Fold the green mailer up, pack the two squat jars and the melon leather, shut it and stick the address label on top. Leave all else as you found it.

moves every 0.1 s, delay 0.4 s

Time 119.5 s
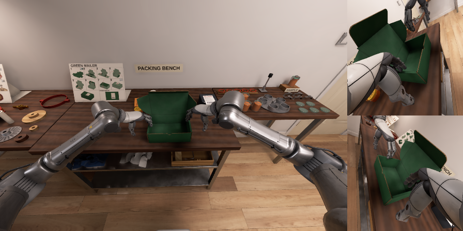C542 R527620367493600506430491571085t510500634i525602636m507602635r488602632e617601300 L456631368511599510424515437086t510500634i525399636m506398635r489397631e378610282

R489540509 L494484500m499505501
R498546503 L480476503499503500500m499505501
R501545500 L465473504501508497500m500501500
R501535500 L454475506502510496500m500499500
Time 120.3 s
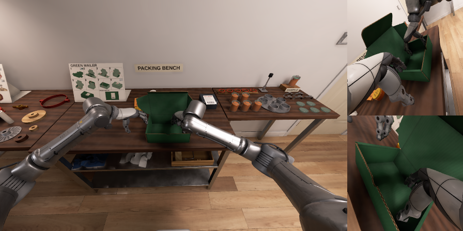C542 R506643379500600500447500585085t510500634i525602636m507602635r488602632e591612309 L448625368514598510421517441085t510500634i525399636m506400636r488398631e372604281

R503511500m500502501 L481492543505507490500
Rm500503501 L493494549504504492500
Rt500502501 L504496550503501495500
Rm500504502 L519497540502500497500
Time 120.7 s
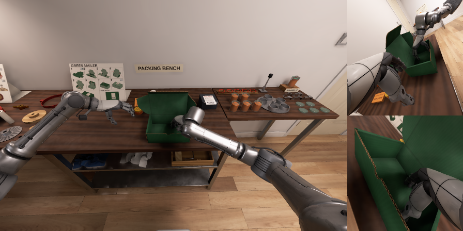C541 R506650381499600501447499585085t510500633i525602636m507600635r488602632e591615308 L430617377527595514416531455085t510500634i525399636m506398636r488398631e368597281

Rm500505502 L531498525
Rt500503501m500506502 L539499507501499500500
Rt501504501 L539499496
Rm500507502 L525500494
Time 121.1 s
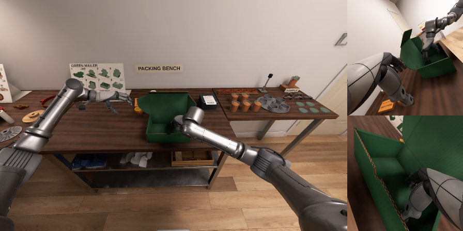C541 R506650381500600501447499585086t510498633i525601636m507599634r488602632e591615308 L427614397541590517418544464085t510500634i525399636m506398636r488398631e379595297

Rm500507501 L510500497
Rm500508501
Rt501503500
hold
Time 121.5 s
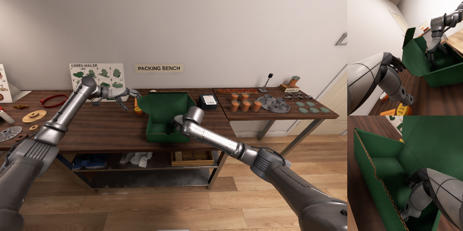C541 R506649381500600501447499585085t510499634i525602636m507599635r488602632e590615308 L441614402542589518419546464085t510500634i525399636m506398636r488398631e386596302

Rt501504500m499509501 Li500499500
L500501501
Rm499510501 L500501502
L501501502
Rm499510501
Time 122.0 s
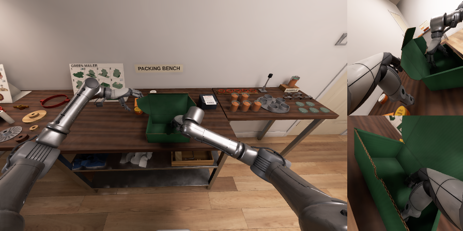C541 R506649381500600502447498585085t510499634i525602636m507600635r488602632e590615308 L443614402542589519419546464085t510500634i525399636m506398636r488398631e386597302

Rm499511501
Li500501500
L497499496
Rt501505501m499511501 L491499487500501500500
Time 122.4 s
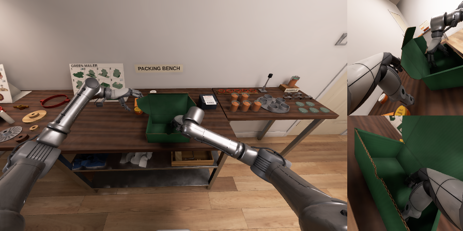C541 R506649381499600502447498585085t510500634i525602636m507600635r488602632e591615308 L443614402542589519419546464086t510500634i525398636m506398636r488398631e387597303

L489500479
Rm500508501 L493500473500501500500
Rm500506501 L501500472e483505480
Rt500507501i500498500m500502500 L508501473499501500500i501500500
Rt501513501i500494501m500498500 L514501475
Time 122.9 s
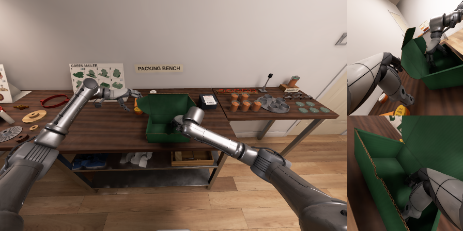C541 R506649381499600502447498585087t510499633i525602636m506604635r488602632e590615308 L441614400542589519419546464085t510500634i525398636m506398636r488398631e384598300

Rt501520501i500490501m500495500 L520500478i502499500
Rt501521501m500494501 L525500483
Rt501519501m500495501 L528500488i503497500
Rt501516500i499495500 L530500494
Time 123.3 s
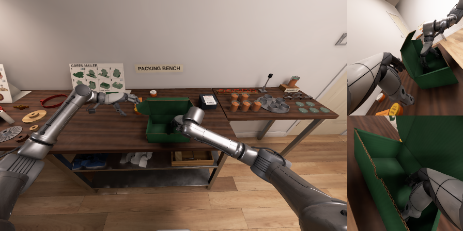C541 R506649381499600502447498585088t510499634i525601636m506606636r488602632e591615308 L440614388542589518418546465085t510500634i523399636m506398636r488398631e377600291

Rt500511500i500498500m500497500 L530500499
Rt500506500i500501500 L525500502i501497499
Rt500504501i500502500 L514500502i499500500
Rt500502501i500503500 L499500500m501498499
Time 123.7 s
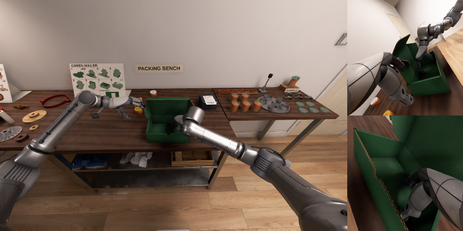C541 R506649381500600501447499585082t511502634i525597636m506604635r488602632e591615308 L449614381542589518418546465085t510500634i524400636m506398636r488398631e377603288

Rt500501500 L483500499
Ri500504500 L473500500m501497499
Rt499500500i500505500m500499500 L470500504i500501500m500498500
L471499509
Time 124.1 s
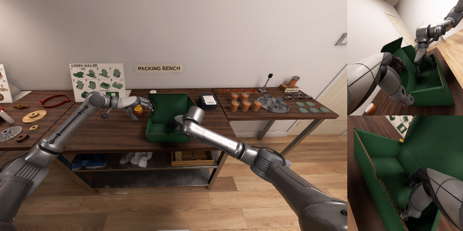C541 R506649381499600501447499585080t511503634i525596636m506603635r488602632e590615308 L459614381542589517418546465086t510500634i526397635m506400636r488398631e380605290

Rt500499500 L472499511m499501500
L471500510
L470500507m500501500
L475500504
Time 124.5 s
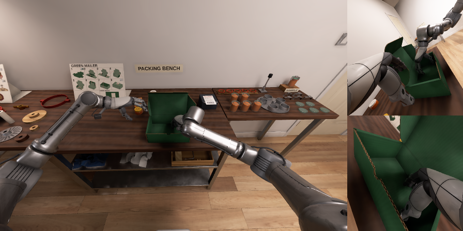C541 R506649381499600501447499585080t511503634i525596636m506602635r488602632e591615308 L449615381542589518418546465086t510500634i525398636m507397635r488398631e377604288

L488499502
Rt500499500 L498500501
hold
L501500500
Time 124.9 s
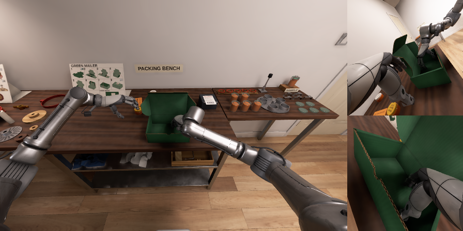C541 R506649381499600501447499585080t511503634i525596636m506602635r488602632e591615308 L436614385543589518418546465086t510500634i525399636m506398635r488398631e375601288

R502504498t500509500i500498499m500498500r500495500 L501501506500496501500t500503500i500496500m500497501r500496500
R502489496t501523499i500491499m500494500 L502504518498489502500t499504500i500495500m500496501r500495500
R500469495t502537496i499481499m500489500 L504505527497483503500m500496500
R498450494500501500500t499495500i500503500m500496500 L504504529497481504500
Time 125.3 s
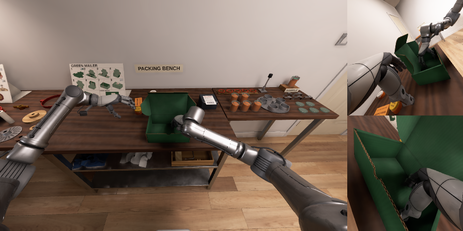C541 R506649381499600501447498585080t511503634i525596636m506602635r488602632e591615308 L433614386542589518418546465085t510500634i525399636m507398635r488398631e374600288

R499447491 L504503528498481504500
R503458490 L503504524498483503500
R504479494500500500500 L503502513
hold
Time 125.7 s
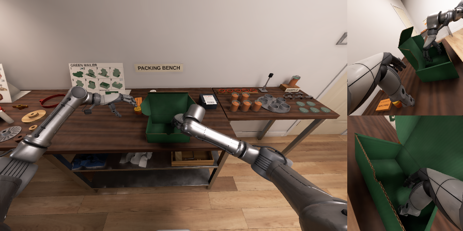C542 R506644379499600501447499585053t514523633i524587635m506596635r489598632e591613308 L433616391538591520423542453093t510504634i525394636m507394636r488393631e375599288

hold
R501498498 L501499500500499500500
R503491496 L502498504499496501500
R508485491 L504499510499492502500
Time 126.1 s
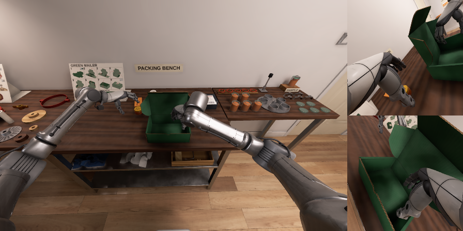C542 R507628377499600501448499585073t511506634i525596636m506596635r489597632e592607312 L433618402529593524433537436094t510504634i525393636m507393635r488393631e378599292

R522485480500501500500 L505502519498487503500
R535488470 L504504527497483503500
R544491467 L504505530497481504500
R547493471 L504505531498480504500
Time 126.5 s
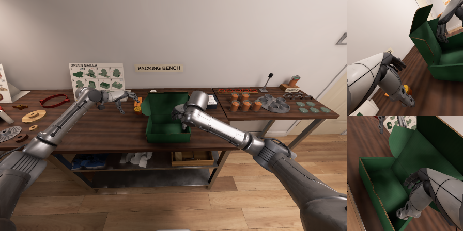C542 R507626376500600501448499585074t511506634i525596636m506596635r489597632e593607312 L434618403528593524435537434094t510504634i525393636m507393635r488393631e379599293

R549493484 L504506531498480504500
R550492500 L503506528497482504500
R552492512 L502504517498488503500
R553492518 L501501506
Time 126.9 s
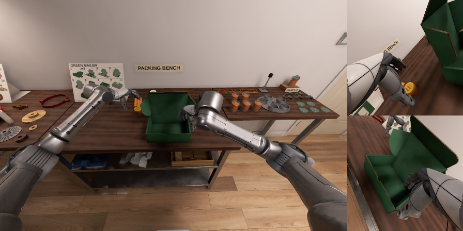C542 R522621364499600502449498586074t511506634i525596636m506596635r489597632e610606302 L434621415517595525452530417094t510504634i525393636m507393635r488393631e389600301

R553491520 L500499500501499501500
R549492520
R531495513
R511498505 L499500499
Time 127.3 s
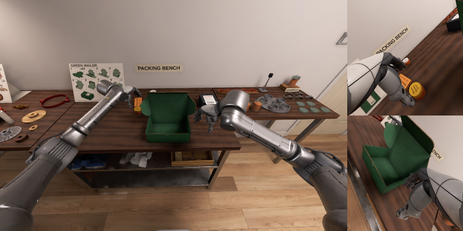C542 R540618364499600501448499586074t511506634i525596636m506596635r489597632e621601295 L435623424509597524469525408094t510504634i525393636m507393635r488393631e397600307

R500499500
hold
hold
hold
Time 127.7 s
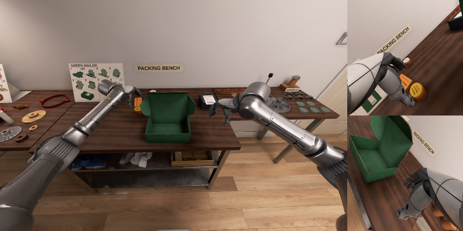C542 R559615373499600501448499586074t511506634i525596636m506596635r488597632e630594290 L435623425508597524470526408094t510504634i525393636m507393635r488393631e397600307

R500499498 L499499498
hold
L499498498
hold
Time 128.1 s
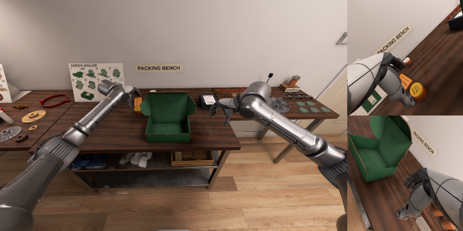C542 R560615373499600501448499586074t511506634i525596636m506596635r488597632e630594290 L435623425508597524470526408094t510504634i525393636m507393635r488393631e397600307

hold
hold
L500513504t500497500i500502500m500503500r500503500
L501527510t501495500i500504500m500505500r500505500
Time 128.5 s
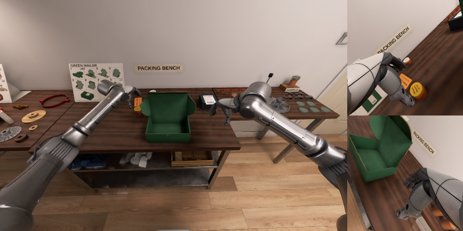C542 R560615373499600501449499586074t511506634i525596636m506596635r488597632e630594290 L435623424508597524470526408094t510504634i525393636m507393635r488393631e397600307

L502533512m500505500r500505500
L502532510t501496500i500504500m500505500r500505500
L501530505t501495500i500504500m500505500r500505500
L500527500t501495500i500504500m500505500r500505500
L500520498t501495500i500504500m500505500r500505500
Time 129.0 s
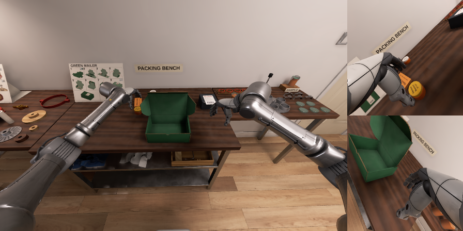C542 R560615373500600501449499586074t511506634i525596636m506596635r488597632e630594290 L435628427508597524470525408089t510501634i525396636m507396635r488396631e399601308

L500512498t501495500i500504500m500505500r500505500
L500505499t501495500i500504500m500505500r500505500
Lt501495500i500504500m500505500r500505500
Lt501496500i500504500m500505500r500505500
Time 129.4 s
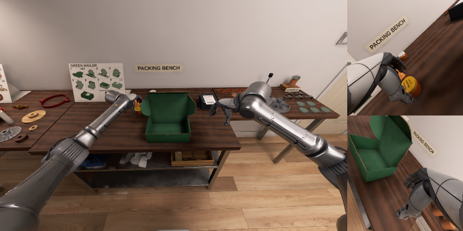C542 R560615372499600501449499586074t511506634i525596636m506596635r488597632e630594290 L435641429508597524470525408078t511495634i525401636m507402635r488402631e404604308

Lt501496500i500504500m500505500r500505500
Lt501496500i500504500m500505500r500505500
Lt501496500i500504500m500505500r500505500
Lt501496500i500504500m500505500r500505500
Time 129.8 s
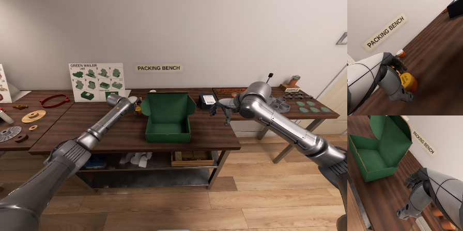C542 R560615372499600501449499586074t511506634i525596636m506596635r488597632e630594290 L435645429508597524470526408067t512490634i525406636m507408635r488408631e405606308

Lt500501500i500505500m500501500r500505500
Li500505500r500505500
Li500505500m500499500r500505500
Li500505500r500505500
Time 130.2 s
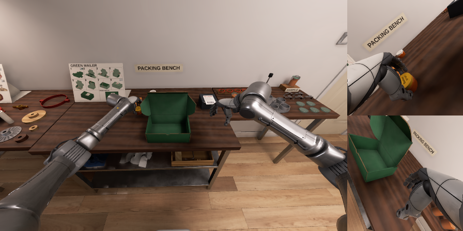C542 R560615373499600501449499586074t511506634i525596636m506596635r488597632e630594290 L435645429508597524470526408057t513486634i525410636m506414635r489414631e405606308

Li500506500r500505500
Li500506500r500501500
Lt500498500i500501500
Lt501493500i500502499m500502500
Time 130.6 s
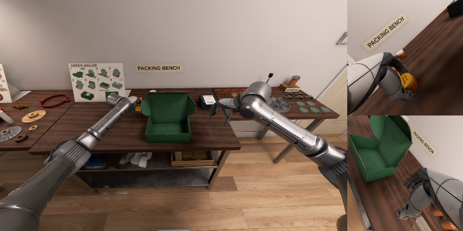C542 R560615373499600501449499586074t511506634i525596636m506596635r488597632e630594290 L435645429508597524470526408055t512487634i525416636m506414635r489420631e405606308

Lt501488500i499504499m500503500r500501500
Lt501486499i499507499m500504499
Lt501488499i499507499r500502499
Lt501488498i499510498m500505499r500503499
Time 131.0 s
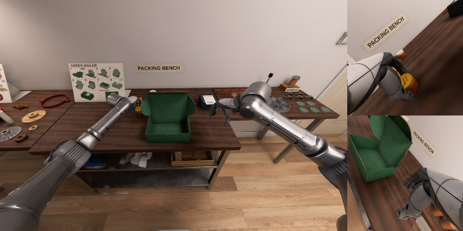C542 R560615373499600501449499586074t511506634i525596636m506596635r488597632e630594290 L435645429508597524470526408054t512488634i525420636m506414635r488423631e405606308

Lt501488498
Lt501487499r500502500
L499497499t501487499i499508499
L499488499t501487499m500503500
L500477498t501486499
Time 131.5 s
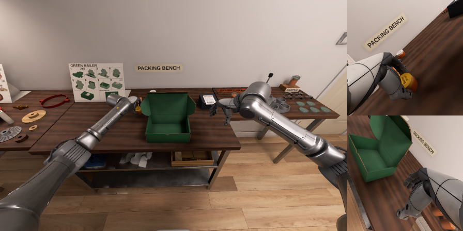C542 R560615373499600501449499586074t511506634i525596636m506596635r488597632e630594290 L435645429508597524470526408051t513485634i525420635m506416635r488423631e405606308

L500465496t500486499
L500460492t500486498m500503499
L501465479500498500500t500486498
L502475466500497500500t500487498
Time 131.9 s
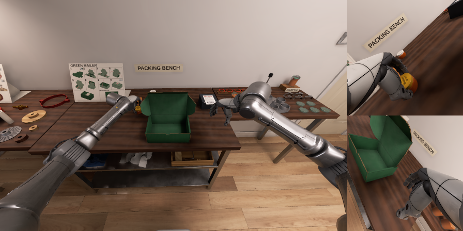C542 R560615372499600501449499586074t511506634i525596636m506596635r488597632e630594290 L435642429508597524470526408051t513485634i525421636m506416635r488423631e405605308

L502484454500496500500t500487498
L502489448500496500500t500487498
L503493445499496499500t500487498
L504494445499496499500t500486499
